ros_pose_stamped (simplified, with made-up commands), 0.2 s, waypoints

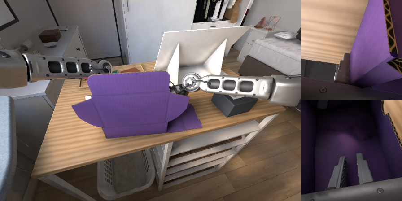R 450 -55 838, 3 69 -72, 100 -2 2, 20. L 408 109 847, -59 2 -81, -3 -100 -1, 10. Base. Head -8 44. Camera 116 -11 1242, 72 -10 -69, -14 -99 0
right_pose: {position: {x: 0.4501, y: -0.0554, z: 0.8383}, orientation: {x: -0.661, y: -0.652, z: -0.272, w: 0.254}}
right_gripper: {position: 0.0197}
left_pose: {position: {x: 0.4079, y: 0.1088, z: 0.8470}, orientation: {x: -0.950, y: 0.014, z: 0.311, w: 0.008}}
left_gripper: {position: 0.0095}
base: {forward: 0.0000, left: 0.0000, turn_left: 0.000}
head: {pan: -0.140, tilt: 0.769}

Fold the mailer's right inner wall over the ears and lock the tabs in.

right_pose: {position: {x: 0.4461, y: -0.0550, z: 0.8214}, orientation: {x: -0.664, y: -0.649, z: -0.265, w: 0.261}}
right_gripper: {position: 0.0199}
left_pose: {position: {x: 0.4079, y: 0.1047, z: 0.8222}, orientation: {x: -0.950, y: 0.011, z: 0.311, w: 0.004}}
left_gripper: {position: 0.0076}
head: {pan: -0.140, tilt: 0.767}
